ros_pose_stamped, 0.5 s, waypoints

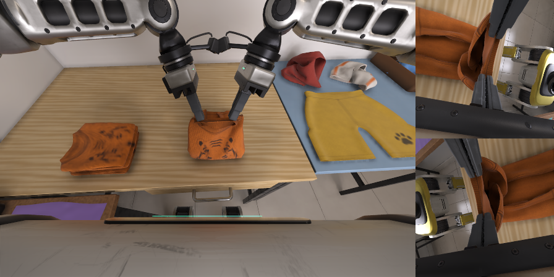R 354 -68 958, -37 31 -88, 92 1 -38, 2. L 353 22 956, -36 -31 -88, -92 -1 38, 2. Base. Head 0 58. Camera 109 0 1232, 53 0 -85, 0 -100 0
right_pose: {position: {x: 0.3540, y: -0.0680, z: 0.9580}, orientation: {x: -0.703, y: -0.667, z: 0.027, w: 0.246}}
right_gripper: {position: 0.0019}
left_pose: {position: {x: 0.3535, y: 0.0218, z: 0.9561}, orientation: {x: 0.709, y: -0.661, z: -0.027, w: 0.244}}
left_gripper: {position: 0.0018}
base: {forward: 0.0000, left: 0.0000, turn_left: 0.000}
head: {pan: 0.000, tilt: 1.013}

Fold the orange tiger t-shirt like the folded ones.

right_pose: {position: {x: 0.3910, y: -0.0686, z: 0.9171}, orientation: {x: -0.701, y: -0.660, z: 0.051, w: 0.266}}
right_gripper: {position: 0.0000}
left_pose: {position: {x: 0.3904, y: 0.0215, z: 0.9158}, orientation: {x: 0.707, y: -0.654, z: -0.049, w: 0.265}}
left_gripper: {position: 0.0000}
base: {forward: 0.0001, left: 0.0000, turn_left: 0.000}
head: {pan: 0.000, tilt: 1.014}
